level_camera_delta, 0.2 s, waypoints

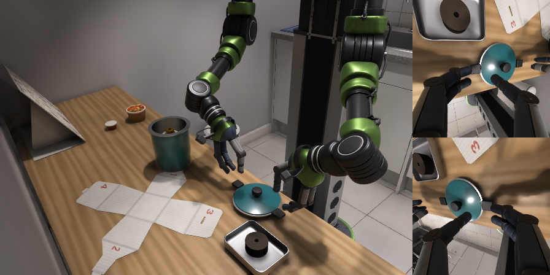R 44 546 741, 25 91 -34, -55 42 73, 34, tips 0 -26 145, 12 25 147, -12 25 147. L 155 535 597, -35 91 22, -45 -37 82, 34, tips 0 26 146, 12 -25 147, -12 -25 146. Base. Camera 1440, -4 51 86, 100 7 0

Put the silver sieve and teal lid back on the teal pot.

R501500501500500500501t500500500i500500500m500500500 L501510500517492486499t500500499i500500500m500500500
